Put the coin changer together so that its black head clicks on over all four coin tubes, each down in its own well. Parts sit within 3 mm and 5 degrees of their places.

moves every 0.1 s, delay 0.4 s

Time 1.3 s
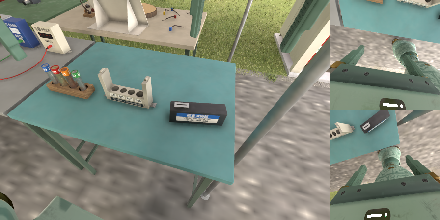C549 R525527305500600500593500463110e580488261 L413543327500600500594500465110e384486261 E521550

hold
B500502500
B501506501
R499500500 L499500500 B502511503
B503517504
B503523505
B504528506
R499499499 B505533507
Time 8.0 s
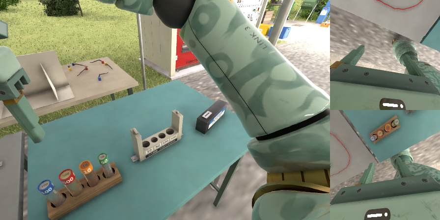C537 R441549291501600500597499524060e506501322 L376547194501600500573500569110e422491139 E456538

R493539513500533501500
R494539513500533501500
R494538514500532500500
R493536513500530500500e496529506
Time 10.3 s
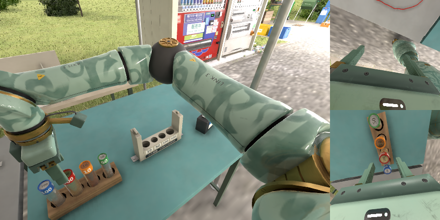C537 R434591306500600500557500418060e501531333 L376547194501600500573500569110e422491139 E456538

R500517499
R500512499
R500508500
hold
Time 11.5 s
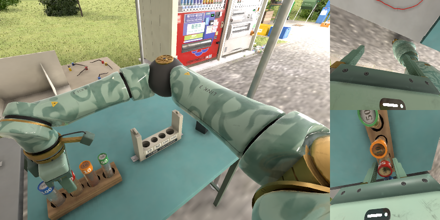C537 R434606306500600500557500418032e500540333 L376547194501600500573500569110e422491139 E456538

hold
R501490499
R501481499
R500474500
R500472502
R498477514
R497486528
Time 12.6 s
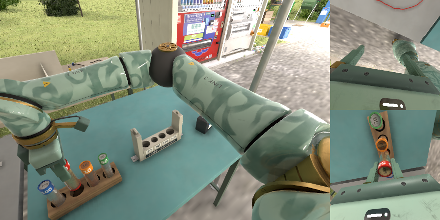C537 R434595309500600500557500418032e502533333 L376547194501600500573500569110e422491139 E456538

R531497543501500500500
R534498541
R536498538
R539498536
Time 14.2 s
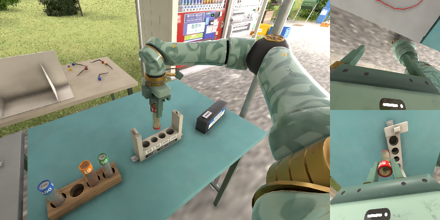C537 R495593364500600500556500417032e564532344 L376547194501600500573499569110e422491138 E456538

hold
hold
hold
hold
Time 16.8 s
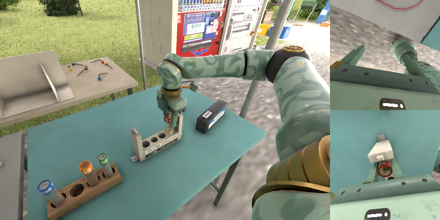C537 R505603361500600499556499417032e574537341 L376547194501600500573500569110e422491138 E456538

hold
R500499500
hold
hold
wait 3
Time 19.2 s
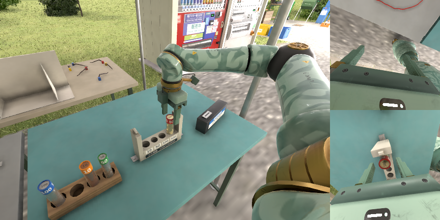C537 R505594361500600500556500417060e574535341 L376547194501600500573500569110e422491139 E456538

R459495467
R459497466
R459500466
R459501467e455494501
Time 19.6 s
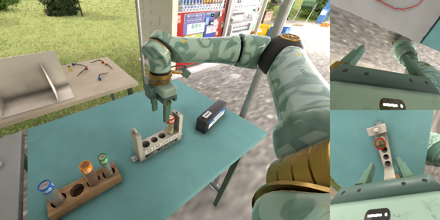C537 R494586352500600500556500417060e568531343 L376547194501600500573500569110e422491139 E456538

R459502467
R458502467
R458502467499499501500
R458503467
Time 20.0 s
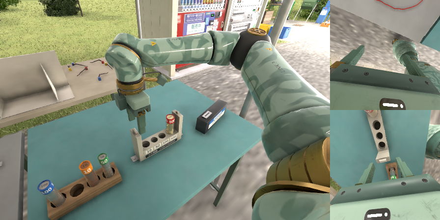C537 R476585338501600501556500417060e550528345 L376547194500600500573500569110e422491139 E456538

R459503468
R459504467
R458504467
R459504468
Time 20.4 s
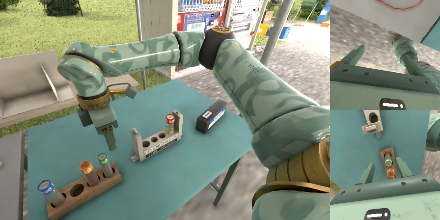C537 R457586324500600500557500418060e529527344 L376547194500600500573500569110e422491139 E456538

R461505470
R464507473
R474508481
R486508490
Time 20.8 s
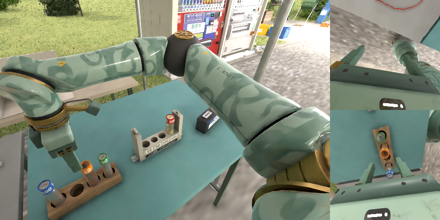C537 R439588310500600500557500418060e509528337 L376547194500600500573500569110e422491139 E456538

R495505496
hold
R500500500500500500500
hold
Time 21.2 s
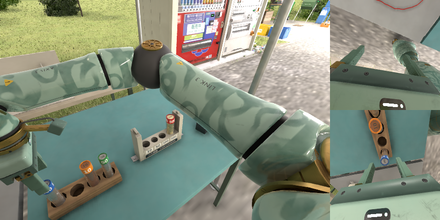C537 R426591300500600500557500418060e494530327 L376547194501600500573500569110e423491139 E456538

hold
hold
R499507501
R498516502
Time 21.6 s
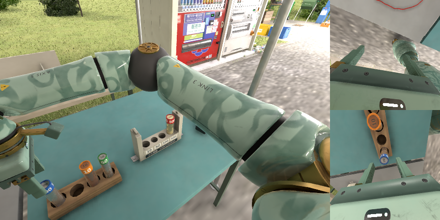C537 R425592299500600500557500418060e492531325 L376547194501600500573500569110e422491139 E456538

R499522501
R500523501
R500520500
R500515500
R500511500
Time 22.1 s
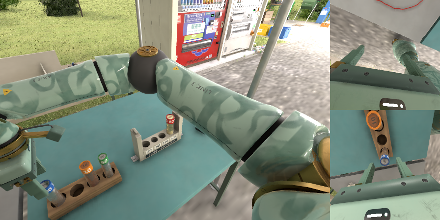C537 R424596299500600500557500418060e491533325 L376547194501600500573500569110e422491139 E456538

R500507500
R501503500
hold
hold
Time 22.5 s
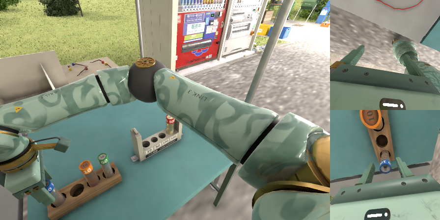C537 R424604300500600500557500418060e491539325 L376547194501600500573500569110e422491139 E456538

R500500499500500500464
hold
R500499500
hold
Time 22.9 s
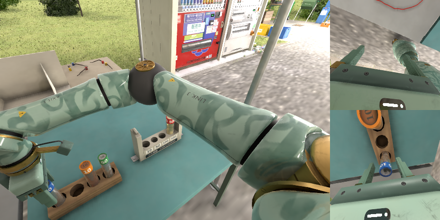C537 R424607300500600500557500418060e491540325 L376547194501600500573500569110e422491139 E456538

hold
R501499500500500500495
hold
hold
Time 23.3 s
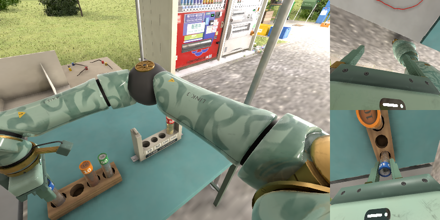C537 R424607299500600500557500418027e491540325 L376547194501600500573500569110e422491139 E456538

R500490499
R500480499
R501473499
R501473502
R500479516
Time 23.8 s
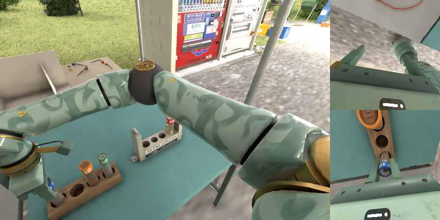C537 R424606300500600500557500418028e491540325 L376547194501600500573500569110e422491138 E456538

R500488531
R507494542
R516496548
R524496547
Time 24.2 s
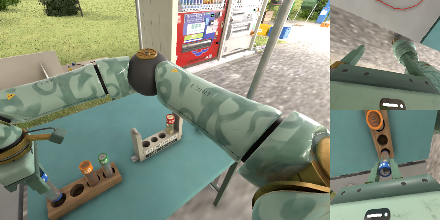C537 R424596301500600500557500418028e491534325 L376547194501600500573500569110e422491139 E456538

R529497545
R534498542e537503522
R537499539e539502520
R539499536
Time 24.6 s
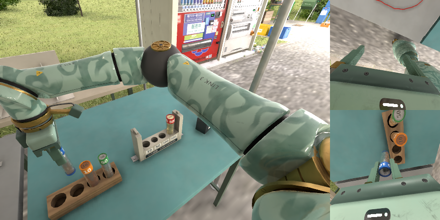C537 R429594319500600500557500418028e498532330 L376547194501600500573499569110e422491138 E456538

R541498534
R543499531
R544499529
R546498526
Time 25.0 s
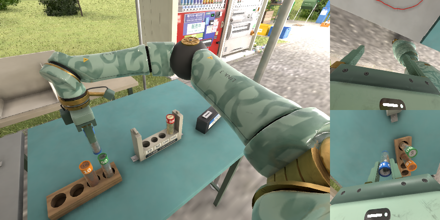C537 R444594337500600500557500418028e514532340 L376547194501600500573499569110e422491138 E456538

R548498523
R550499520501500500500
R551499516
R550499509
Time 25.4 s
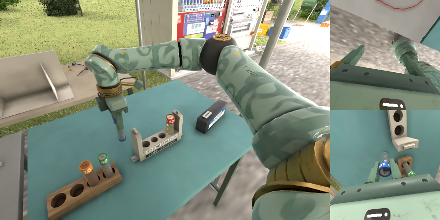C537 R463594351500600500557500418028e532531345 L376547194501600500573499569110e422491138 E456538

R546499502
R535500494
R521500488
R509499491
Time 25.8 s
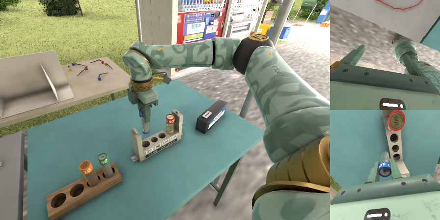C537 R484594358500600500557501418028e553532346 L376547194501600500573499569110e422491138 E456538

hold
R500499499
hold
hold
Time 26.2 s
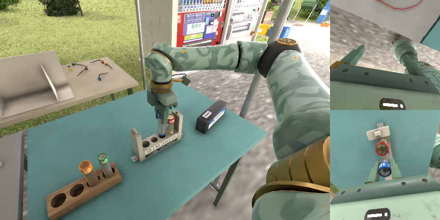C537 R497594355500600500557500418028e568533343 L376547194501600500573500569110e422491138 E456538

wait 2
R500500500
R499502500
R499504500
R500504500
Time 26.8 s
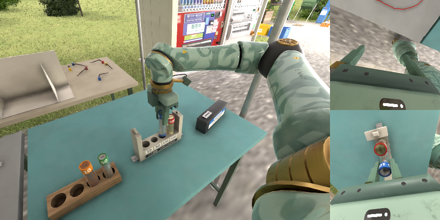C537 R498594355500600500557500418028e569533343 L376547194501600500573500569110e422491138 E456538

R500504500
R500504499
R500504499
R501504500
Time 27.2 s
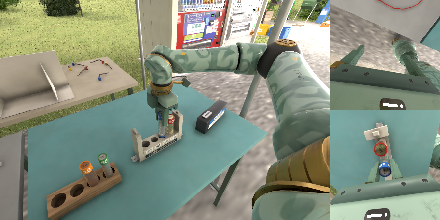C537 R497596355500600500557500418028e568534343 L376547194501600500573500569110e422491138 E456538

R500504500
R500504499
R500504499
R500505500
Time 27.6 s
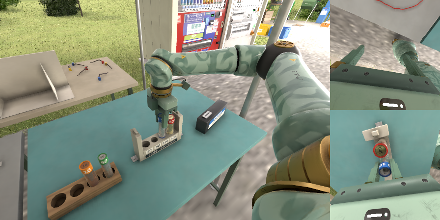C537 R497598355500600500557500418028e568535343 L376547194501600500573500569110e422491138 E456538

R501505500
R501504499
R500504499
R500504500
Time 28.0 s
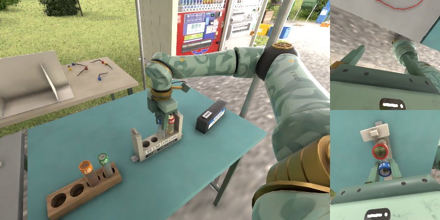C537 R497600355500600500557500418028e568536343 L376547194501600500573500569110e422491138 E456538

R500504500
R500504499
hold
hold
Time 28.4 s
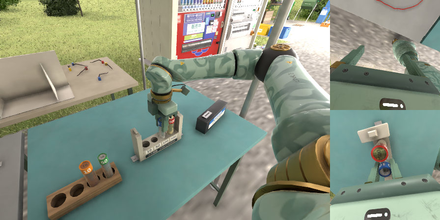C537 R497603355500600500557500418028e568537343 L376547194501600500573500569110e422491138 E456538

R500499500
hold
hold
hold
hold
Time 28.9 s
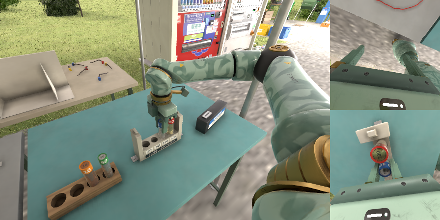C537 R497604355500600501557500418028e567537343 L376547194501600500573500569110e422491139 E456538

R500500500500500500532
hold
hold
hold
hold
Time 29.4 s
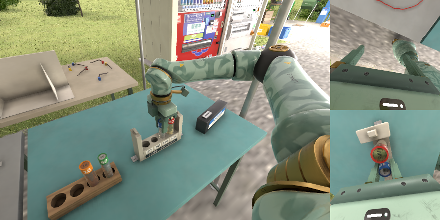C537 R497604355500600500557500418030e567537343 L376547194501600500573500569110e422491138 E456538

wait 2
R501489499
R501478499
R500469499
R497465497
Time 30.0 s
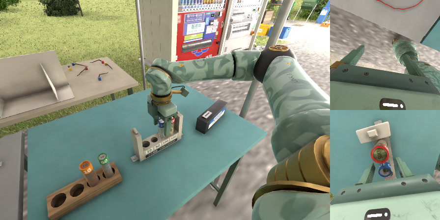C537 R497604355500600500557500418060e567537343 L376547194501600500573500569110e422491139 E456538

R489469490
R479477482
R469487473
R462494467
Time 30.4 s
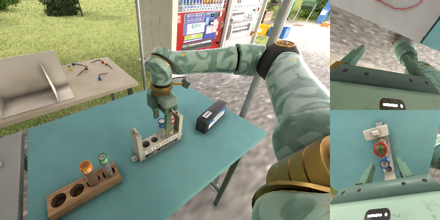C537 R497594355500600500557500418060e568534343 L376547194501600500573500569110e422491139 E456538

R460500465
R459503465
R460505465
R460507465499500501500
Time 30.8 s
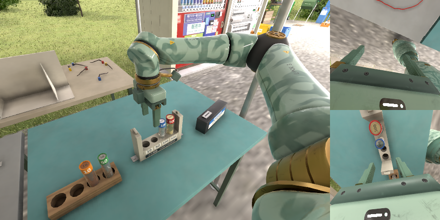C537 R486586346500600500557500418060e560530344 L376547194501600500573500569110e422491139 E456538

R461508467
R465509470
R475510479
R487510488
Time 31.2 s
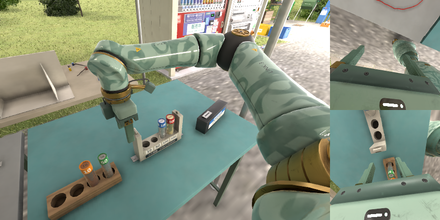C537 R468587331501600501557500418060e541529346 L376547194500600500573500569110e422491139 E456538

R495507495
hold
hold
hold
